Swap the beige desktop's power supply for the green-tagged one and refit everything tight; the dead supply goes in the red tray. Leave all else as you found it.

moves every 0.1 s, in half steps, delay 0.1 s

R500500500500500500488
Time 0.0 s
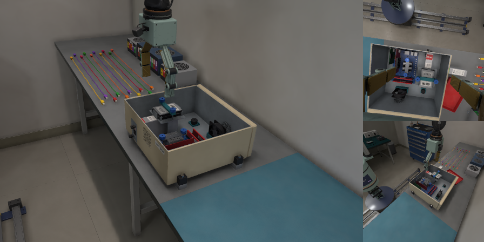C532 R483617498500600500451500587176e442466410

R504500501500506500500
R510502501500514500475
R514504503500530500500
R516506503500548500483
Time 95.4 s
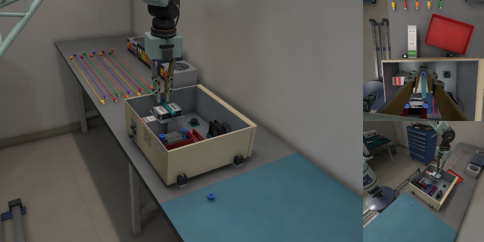C532 R487637521499600501591500542022e447489429

R500498500501420498500
R500498500500420500500
R500500500500420500500
R500500500501420498500
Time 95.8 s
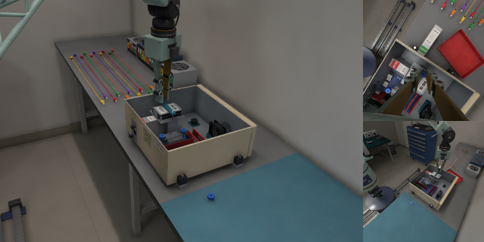C532 R487637521499600501551500586021e447489429

R500500500501420498500
R500500500500420500500
R500498500500420500500
R500500500501420498500
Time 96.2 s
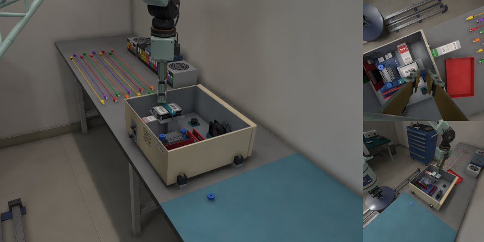C532 R487637521499600500493500600021e447489429

R500500500501420498500
R500500500500420500500
R500500500500420500500
R500500500500420500500
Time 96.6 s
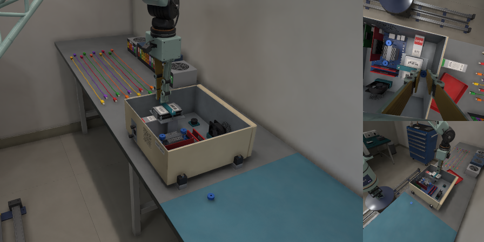C532 R487637521500600500438499578021e447489429

R500498500500420500500
R500500500500420500500
R500500500501420498500
R500500500501420498500
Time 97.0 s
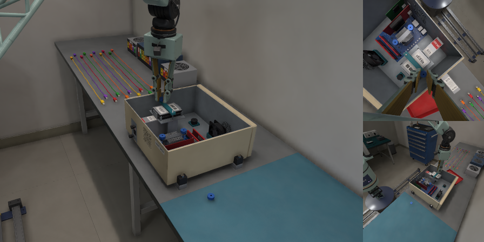C532 R487637521500600500404500529021e447489429

R500500500500420500500
R500498500500420500500
R500500500501420498500
R500500500501420498500
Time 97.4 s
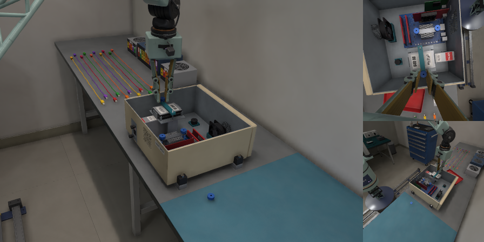C532 R487637521500600500405500469021e447489429

R500500500500420500500
R500500500500420500500
R500498500500420500500
R500498500500420500500
